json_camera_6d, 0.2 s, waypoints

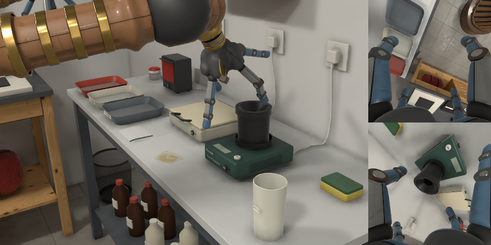R 157 -86 1241, 43 66 62, -66 -25 71, 154, tips 0 -87 179, 144 0 159, 0 87 179, -146 0 158. L -485 -355 1622, 9 92 39, 17 37 -91, 195, tips 0 110 179, 110 0 179, 0 -110 179, -110 0 179. Camera 633, -4 -93 -37
{"right": {"position": [0.157, -0.086, 1.241], "rotation": [-0.623, 0.712, -0.324, -0.656, -0.251, 0.711], "gripper": 0.154, "thumb": [0.000, -0.087, 0.179], "index": [0.144, 0.000, 0.159], "middle": [0.000, 0.087, 0.179], "ring": [-0.146, 0.000, 0.158]}, "left": {"position": [-0.485, -0.355, 1.622], "rotation": [0.982, -0.150, 0.118, 0.167, 0.371, -0.914], "gripper": 0.195, "thumb": [0.000, 0.110, 0.179], "index": [0.110, 0.000, 0.179], "middle": [0.000, -0.110, 0.179], "ring": [-0.110, 0.000, 0.179]}}

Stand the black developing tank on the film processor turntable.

{"right": {"position": [0.116, -0.105, 1.196], "rotation": [-0.627, 0.706, -0.330, -0.658, -0.252, 0.710], "gripper": 0.155, "thumb": [0.000, -0.087, 0.179], "index": [0.147, 0.000, 0.157], "middle": [0.000, 0.087, 0.179], "ring": [-0.145, 0.000, 0.158]}, "left": {"position": [-0.484, -0.355, 1.621], "rotation": [0.982, -0.151, 0.118, 0.167, 0.373, -0.913], "gripper": 0.195, "thumb": [0.000, 0.110, 0.179], "index": [0.110, 0.000, 0.179], "middle": [0.000, -0.110, 0.179], "ring": [-0.110, 0.000, 0.179]}}
